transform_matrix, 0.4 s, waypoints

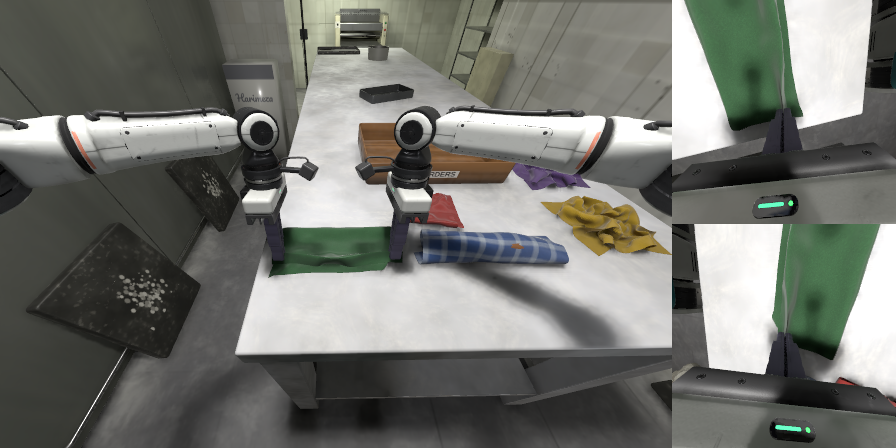R 463 -132 30, -20 0 -98, 98 1 -20, 2. L 460 127 30, -20 0 -98, -98 -1 20, 2. Base. Head 0 45. Camera 152 0 429, 71 0 -71, 0 -100 0
right matrix: -0.008 0.980 -0.197 0.463 1.000 0.007 -0.001 -0.132 0.000 -0.197 -0.980 0.030; gripper: 0.002
left matrix: 0.007 -0.980 -0.200 0.460 -1.000 -0.006 -0.005 0.127 0.004 0.200 -0.980 0.030; gripper: 0.002
base: 0.000 0.000 0.000
head: -0.001 0.784

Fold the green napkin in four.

right matrix: -0.008 0.999 -0.052 0.467 1.000 0.007 -0.002 -0.132 -0.002 -0.052 -0.999 0.018; gripper: 0.000
left matrix: 0.006 -0.999 -0.047 0.464 -1.000 -0.006 -0.003 0.128 0.002 0.047 -0.999 0.019; gripper: 0.000
base: 0.000 0.000 -0.001
head: -0.003 0.783
